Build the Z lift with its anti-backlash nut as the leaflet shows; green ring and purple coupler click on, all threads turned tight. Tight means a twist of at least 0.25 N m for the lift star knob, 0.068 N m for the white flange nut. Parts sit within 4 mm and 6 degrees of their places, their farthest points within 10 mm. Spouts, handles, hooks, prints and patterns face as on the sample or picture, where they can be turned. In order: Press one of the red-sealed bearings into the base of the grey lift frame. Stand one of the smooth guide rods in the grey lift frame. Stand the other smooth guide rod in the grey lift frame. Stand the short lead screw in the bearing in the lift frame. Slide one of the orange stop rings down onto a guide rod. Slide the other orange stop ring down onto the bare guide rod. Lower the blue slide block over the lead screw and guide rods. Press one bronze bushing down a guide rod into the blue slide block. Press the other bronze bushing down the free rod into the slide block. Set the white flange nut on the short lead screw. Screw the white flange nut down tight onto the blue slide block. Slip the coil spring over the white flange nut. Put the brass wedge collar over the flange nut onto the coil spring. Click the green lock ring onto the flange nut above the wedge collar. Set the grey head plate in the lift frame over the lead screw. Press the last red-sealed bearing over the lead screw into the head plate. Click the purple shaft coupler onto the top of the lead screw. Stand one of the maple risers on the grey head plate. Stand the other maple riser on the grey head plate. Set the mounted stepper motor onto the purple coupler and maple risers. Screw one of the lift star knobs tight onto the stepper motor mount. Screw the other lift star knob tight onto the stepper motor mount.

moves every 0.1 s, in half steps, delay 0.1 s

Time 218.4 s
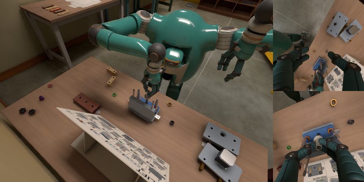C549 R527635364500600500564500423008t500485645i512509646m488512646e462580402 L601588356500600501487501401050t500534646i512467647m488467646e671554360

R500510500
R500508500
R500510500
R500500500t500509497i500495498m500492497
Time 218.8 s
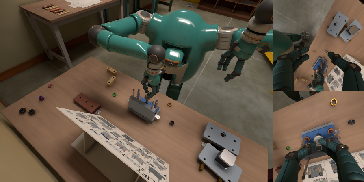C549 R527636364500600500564500423007t500485645i512508646m488511646e462581402 L601588356500600501487501401050t500534646i512467647m488467646e671554360

hold
hold
Ri500494498
hold
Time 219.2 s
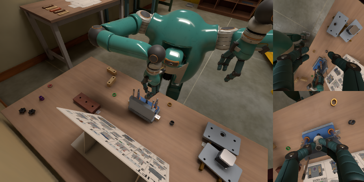C549 R527636364500600500564500423007t500485645i512508646m488511646e463581402 L601589356500600501487501401050t500534646i512467647m488467646e671554360

hold
R498504501t500507497i500496498m500493497
R498506501500508500500t500509497i500495498m500492497
R500506500500544500500t500510496i500494498m500491497
R500506500500584500500t500512495i500493497m500490496
R500506500500602500500t500513495i500492497m500489496
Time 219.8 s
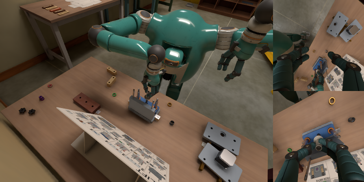C549 R527636364500600500553500415007t500485645i512508646m488511645e462581402 L601588356500600501487501401050t500534646i512467647m488467646e671554360

R500506500498606501500t500513494m500488495
R500506500498608501500i500491497
R500506500498608501500
R500506500500606500500t500513495
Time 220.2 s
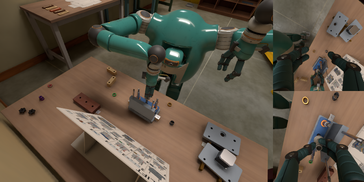C549 R527637364499600500468499405006t500486645i512508646m488511646e463580402 L601589356500600501487501401050t500534646i512467647m488467646e671554360

R502506499499606498500
R502506499498606501500
R500506500500606500500e502492499
R500506500500608500500
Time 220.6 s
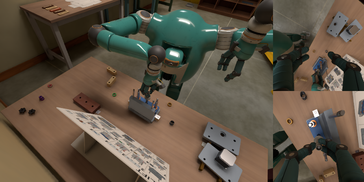C549 R527637364499600499410499456006t500486645i512507646m488511645e463579402 L601589356500600501487501401050t500534646i512467647m488467646e671554360

R499506498498606501500
R499506498498606501500
R500506500500608500500
R500506500500608500500
